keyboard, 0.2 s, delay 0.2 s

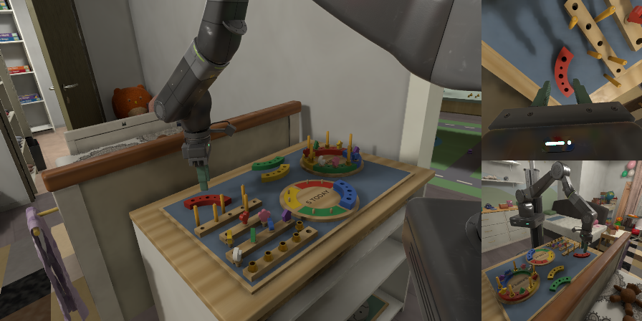R -130 362 727, 0 100 0, 0 0 -100, 45. Base. Camera 439, -3 39 92, 100 9 0

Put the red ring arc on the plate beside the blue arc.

> f3
